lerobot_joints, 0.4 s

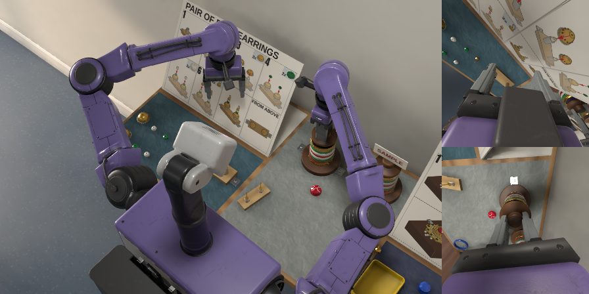R joints 88 0 116 62 -46 -145 -164, 546 35 145, 0 0 -100, 98 18 0, 31. L joints 134 65 62 107 -29 -120 122, 460 310 167, 0 0 -100, 68 -73 0, 80. Torso joints 667. Base. Camera -253 -454 1445, 37 42 -83, 68 -73 -7
{"right_j1.pos": 88.3, "right_j2.pos": 0.1, "right_j3.pos": 115.6, "right_j4.pos": 62.3, "right_j5.pos": -46.3, "right_j6.pos": -145.3, "right_j7.pos": -163.5, "right_grip.pos": 33, "left_j1.pos": 134.4, "left_j2.pos": 64.6, "left_j3.pos": 61.6, "left_j4.pos": 107.0, "left_j5.pos": -28.7, "left_j6.pos": -119.5, "left_j7.pos": 122.4, "left_grip.pos": 85, "t1.pos": 666.9, "forward.pos": 0.0, "left.pos": 0.0, "turn_left.pos": 0.0}

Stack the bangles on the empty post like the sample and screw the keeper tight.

{"right_j1.pos": 87.8, "right_j2.pos": 0.0, "right_j3.pos": 115.6, "right_j4.pos": 62.5, "right_j5.pos": -47.1, "right_j6.pos": -144.9, "right_j7.pos": -163.8, "right_grip.pos": 21, "left_j1.pos": 134.4, "left_j2.pos": 64.6, "left_j3.pos": 61.6, "left_j4.pos": 106.9, "left_j5.pos": -28.8, "left_j6.pos": -119.5, "left_j7.pos": 122.4, "left_grip.pos": 85, "t1.pos": 666.9, "forward.pos": 0.1, "left.pos": 0.0, "turn_left.pos": 0.0}
